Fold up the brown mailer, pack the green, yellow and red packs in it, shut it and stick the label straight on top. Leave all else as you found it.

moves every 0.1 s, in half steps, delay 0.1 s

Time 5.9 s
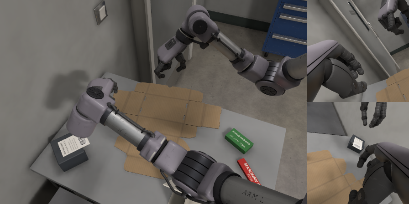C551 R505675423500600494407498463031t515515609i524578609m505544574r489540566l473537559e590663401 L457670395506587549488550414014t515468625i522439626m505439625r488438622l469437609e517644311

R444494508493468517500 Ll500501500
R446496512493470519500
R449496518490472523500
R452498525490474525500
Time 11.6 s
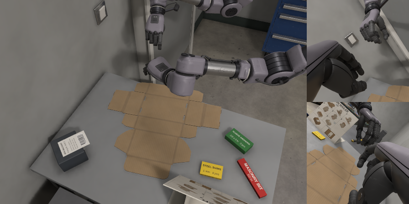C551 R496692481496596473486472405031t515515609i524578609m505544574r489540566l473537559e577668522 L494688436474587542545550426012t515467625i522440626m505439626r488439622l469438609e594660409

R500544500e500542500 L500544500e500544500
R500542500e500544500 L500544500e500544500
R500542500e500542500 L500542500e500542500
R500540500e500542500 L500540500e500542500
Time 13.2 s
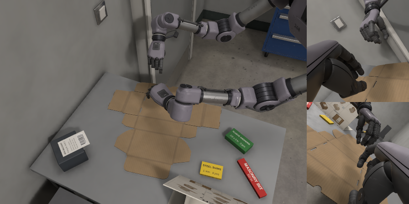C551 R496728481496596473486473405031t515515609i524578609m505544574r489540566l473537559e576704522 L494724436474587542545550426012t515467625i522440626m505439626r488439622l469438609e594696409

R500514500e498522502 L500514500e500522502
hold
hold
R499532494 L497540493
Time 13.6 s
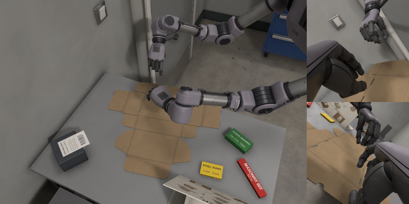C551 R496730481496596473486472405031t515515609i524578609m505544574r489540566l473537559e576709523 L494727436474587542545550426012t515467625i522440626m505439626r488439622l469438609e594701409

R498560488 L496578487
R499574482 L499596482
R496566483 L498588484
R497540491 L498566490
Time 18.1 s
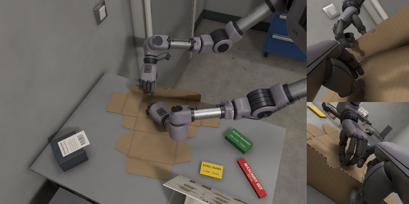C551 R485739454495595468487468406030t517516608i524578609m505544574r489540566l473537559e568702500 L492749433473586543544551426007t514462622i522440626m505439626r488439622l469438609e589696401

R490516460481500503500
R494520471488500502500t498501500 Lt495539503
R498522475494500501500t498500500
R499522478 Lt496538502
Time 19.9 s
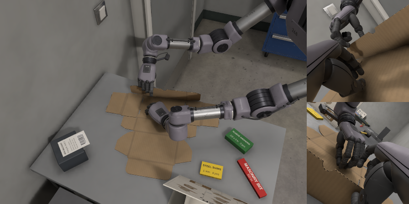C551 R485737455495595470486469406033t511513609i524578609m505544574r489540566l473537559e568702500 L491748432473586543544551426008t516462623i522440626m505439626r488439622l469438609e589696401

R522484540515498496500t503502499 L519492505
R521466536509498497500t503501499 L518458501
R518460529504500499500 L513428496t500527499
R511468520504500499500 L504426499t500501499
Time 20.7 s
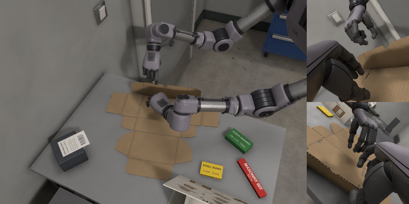C551 R490729467497599483486483402031t515515608i524578609m505544574r489540566l473537559e570705505 L493734433474587543545550426024t515479626i522440626m505439626r488439622l469438609e593701406

hold
hold
R498502498
hold
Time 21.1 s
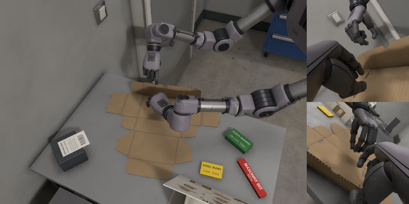C551 R491730467498599483486483402031t515515608i524578609m505544574r489540566l473537559e570705505 L493734433474587543545550426013t515467624i522440626m505439626r488439622l469438609e593701405

hold
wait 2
Rt500499503i500503505m500500504r500500501
Rt500492511i501512513m500503521r500498513l500498506
Rt500482515i502521515m500524543r500511539l500501527
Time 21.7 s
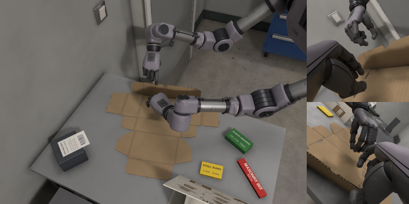C551 R490730467498599483486483402032t515514610i524580612m505544576r489540566l473537559e570705505 L493734433474587543545550426013t515467624i522440626m505439626r488439622l469438609e593701405

Rt500476511i502520510m500548545r497547554l496525547
Ri501515502m500558529r495564542l489555541
Rr496549518l488559519
Rt500496499m500521500r498523500
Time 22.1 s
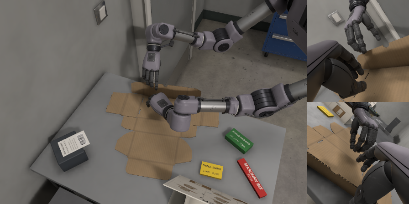C551 R490730467498599483486483402094t515491623i526604625m505594626r486589624l467572610e570705505 L493734433474587543545550426013t515467624i522440626m505439626r488439622l469438609e593701405

Rm500507500r499511498l496517494
Rl498508496
Rt500499500
hold
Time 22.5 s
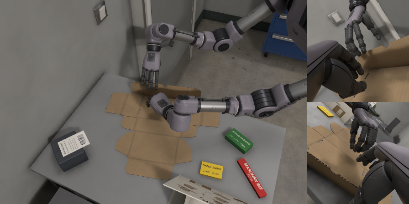C551 R490730467498599483486483402096t515488623i526604625m505607626r484605622l461601604e570705505 L493734433474587543545550426013t515467624i522440626m505439626r488439622l469438609e593701405

hold
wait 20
R494496501502500500500t500506502i500499501m500499500r500499500 L514480476498496498500t500501500i500499500m500499500r500499500l500499500
R490492502504502499500t500509502i500495501m500495500r500496500l501497502 L530462448498490498500t500504500i500495500m500496500r500496500l499496500
R488488502506502499500t500512501i499492500m500492499r501492500l501495503 L545464430496484497500t500507500i501492500m500493500r499492500l498493500
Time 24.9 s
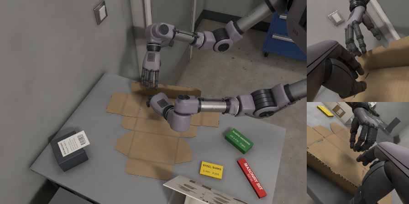C551 R490730467498599484486484402096t515488623i526604625m505607626r484606622l460602603e569704505 L494733431474587542546550426013t515467624i522440626m505439626r488439622l469438609e594702405

R487490504506502499500t500512500i499490500m500490500r501490500l502492504 L553478431497484495500t500510500i501490500m500490500r499490500l498492500
R487490506506502499500t500510500i499490500m500489500r501490500l502492504 L561486434497484495500t500511500i501489500m500489500r499490500l498490500
R487490506506502499500t500509500i499490500m500489500r501490500l502492503 L567490435495484495500t500511500i501489500m500489500r499489500l498489500
R489492504506502499500t500510500i499490500m500489500r501489500l502491502 L572494438495484495500t500508500
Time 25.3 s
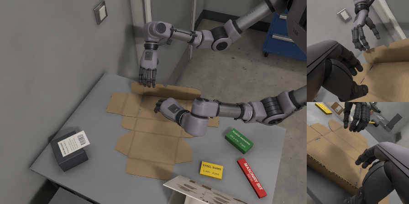C551 R487727468498599488485488402076t515503625i525593625m505596625r485595622l462594607e566701503 L505727417471588537555547431033t515477624i523429626m505429625r487429622l467429610e605712403

R490492502506502501500t500511500i499489500m500489500r501489500l502491501 L571496448495486495500
R487492504506502501500t500511500i499489500m500489500r501489500l502491500 L546498467r500499500
R489494504506502499500t500510500i499489500m500488500r501489500l502491500 L516500488498498498500
R487492504506502499500t500508500i500495500m500489500r501489500l502490500
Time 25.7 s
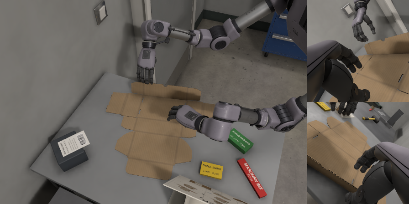C551 R485726469499600492483492402051t515515625i523579626m505582625r486582622l465582609e564698502 L518726406470590531563543435048t515484624i523422626m505422626r486421622l465421610e616720400

R487494504506502499500t500502500i500495500m500495500r500495500l501494500 L500500502
R489498504t500503500i500497500m500496500r500496500l501495500
R490500502504500499500t500507498i499494499m500498499
R491502505506502499500t500501500i500498500m500499500
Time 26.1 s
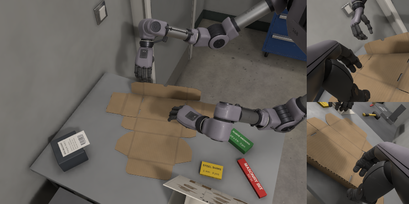C551 R483725470499600496482496402036t515521625i523572626m505572625r487573622l466573609e562695500 L518726406471591530563542435048t515485624i523421626m505422626r486421622l465421610e616720400

R491506503506502499500t499500500m500499500
R493512503
R498514502502500500500t500499500i500501500
R500510502
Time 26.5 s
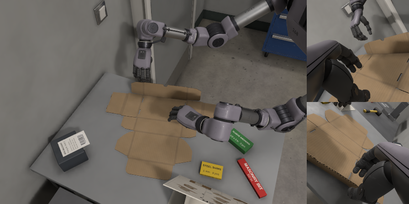C551 R481726471500600499481499402032t515524624i523570626m505571625r487571622l467572609e561693499 L518726406471591530563542435048t515485624i523421626m505422626r486421622l465421610e616720400

hold
hold
hold
hold
R501520494
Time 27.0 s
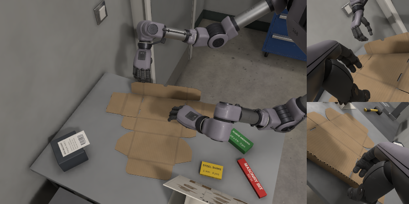C551 R481727471500600500481500402032t515523624i523571625m505570625r487571622l467572609e561693499 L518726406471591530563542435048t515485624i523421626m505422626r486421622l465421610e616720400

R500538486
R501548482
R497548479
R497550481
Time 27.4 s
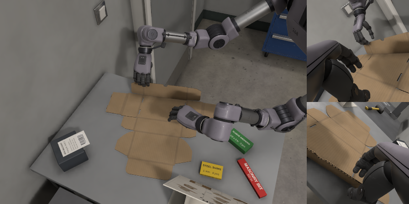C551 R481734469500600500481500402032t515523624i523571625m505570625r487571622l467572609e561694498 L518726406471591530563542435048t515485624i523421626m505422626r486421622l465421610e616720400

R496546483
R498530490
R499512496
hold
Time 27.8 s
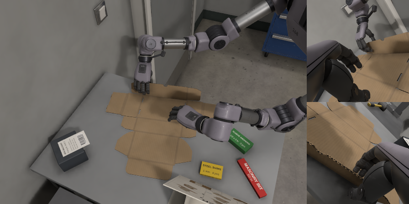C551 R480743466500600500481500402032t515523624i523571625m505570625r487571622l467572609e561693495 L518726406471591530563542435048t515485624i523421626m505422626r486421622l465421610e616720400

Rt500502500i500498500m500499500r500498500l500498500
Rt500505500i500495500m500495500r500494500l501495500
hold
Rt500504500i500495500m500495500r501494500l501495500
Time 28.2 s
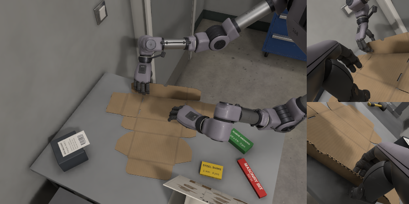C551 R480743466500600500481500402027t515526624i522568625m505568625r487568622l467569609e561693495 L518726406471591530563542435048t515485624i523421626m505422626r486421622l465421610e616720400

Rt500504500i500495500m500495500r501494500l501495500
Rt500504500i500495500m500495500r501494500l501495500
Rt500504500i499495500m500495500r501494500l501495500
Rt500504500i499495500m500495500r501494500l501495500
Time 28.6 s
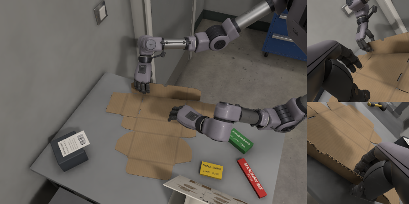C551 R480743466500600500481500402016t515531624i522562625m505562625r488560622l469563609e561693495 L518726406471591530563542435048t515485624i523421626m505422626r486421622l465421610e616720400

Rt500504500i499494500m500495500r501494500l501495500
Rt500504500i499494500m500495500r501494500l501495500
Rt500504500i499494500m500495500r500495499l501495500
Rt500505500i499494500m500495500l501495500
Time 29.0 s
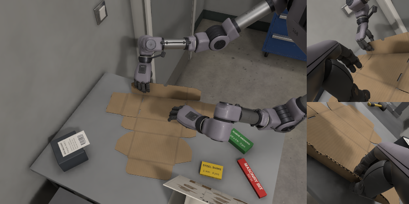C551 R480743466500600500481500402005t515535624i521555626m505556625r489553622l470557609e561693495 L518726406471591530563542435048t515485624i523421626m505422626r486421622l465421610e616720400

Rt500501500i500498499m500498500l501496500
Rt501514495i499491496m500497498r500496500l501495500
Rt503528487i499485493m500493496
Rt505537479i498480489m500491494r500495498
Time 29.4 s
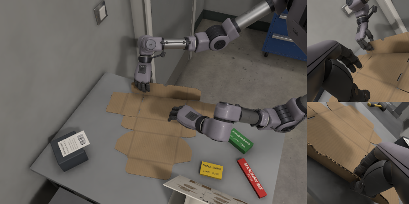C551 R480743465500600500481500402000t515538624i521553625m505553625r489551622l471551610e561693495 L518726406471591530563542435048t515485624i523421626m505422626r486421622l465421610e616720400

Rt505535481r501493497
Ri498479490m500490495r501492496l500499500
Rr501493497
hold
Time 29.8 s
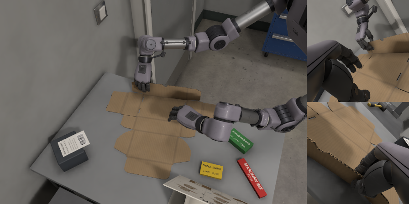C551 R480743465500600500481500402000t515540623i521552625m505553624r489550622l471549609e561693495 L518726406471591530563542435048t515485624i523421626m505422626r486421622l465421610e616720400

hold
hold
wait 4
R507500505502510500500
R517498511502520500500
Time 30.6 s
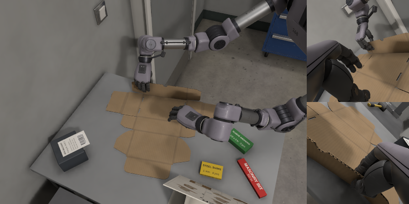C551 R480743466500600500481500402000t515540623i521552625m505552625r489550622l472549609e561693495 L518726406471591530563542435048t515485624i523421626m505422626r486421622l465421610e616720400

R523496512500522500500
R521494511500524500500
R517496509500524500500
R519500507500524500500t506534481r501492496
